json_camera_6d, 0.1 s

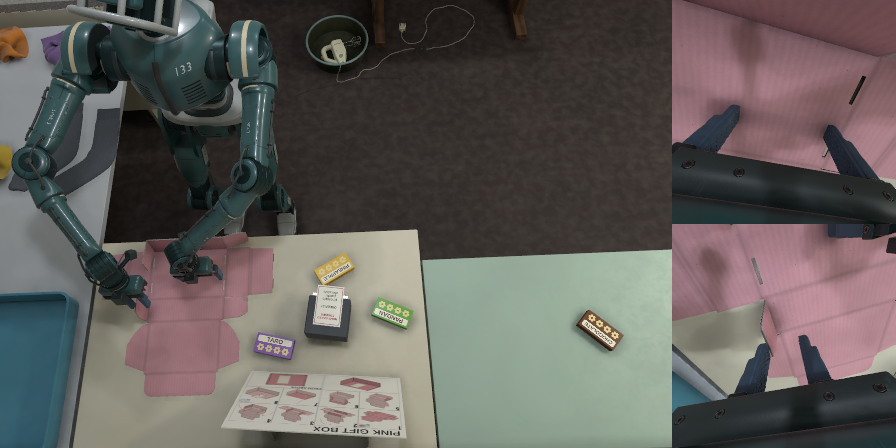R -562 228 1475, 16 58 80, 99 -7 -14, 37. L -409 161 1572, 6 38 92, 100 -6 -4, 104. Base. Camera 1512, -5 -37 -93
{"right": {"position": [-0.562, 0.228, 1.475], "rotation": [0.021, -0.809, 0.587, 0.988, -0.075, -0.138], "gripper": 0.037}, "left": {"position": [-0.409, 0.161, 1.572], "rotation": [-0.039, -0.923, 0.383, 0.998, -0.057, -0.037], "gripper": 0.104}, "base": [0.000, 0.000, 0.000]}

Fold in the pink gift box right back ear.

{"right": {"position": [-0.533, 0.233, 1.486], "rotation": [0.020, -0.812, 0.583, 0.985, -0.084, -0.151], "gripper": 0.036}, "left": {"position": [-0.407, 0.164, 1.589], "rotation": [-0.031, -0.928, 0.372, 0.997, -0.053, -0.048], "gripper": 0.104}, "base": [0.000, 0.000, 0.000]}
